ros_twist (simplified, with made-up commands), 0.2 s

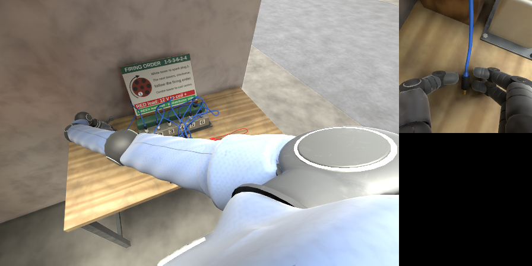R 987 -96 13, 2 -43 -90, -100 -6 1, 27, tips 0 -25 158, 15 24 160, -15 24 160. Base. Head -38 50. Camera 120 -50 899, 50 -40 -77, -62 -78 0

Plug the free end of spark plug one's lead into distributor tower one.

twist: {linear: {x: 0.002, y: 0.002, z: -0.003}, angular: {x: 0.00, y: 0.00, z: 0.00}}
gripper: {position: 0.027}
thumb: {thumb_x: 0.000, thumb_y: 0.000, thumb_z: 0.000}
index: {index_x: 0.000, index_y: 0.000, index_z: 0.000}
middle: {middle_x: 0.000, middle_y: 0.000, middle_z: 0.000}
cmd_vel: {linear: {x: 0.000, y: 0.000}, angular: {z: 0.00}}
head: {pan: 0.00, tilt: 0.00}
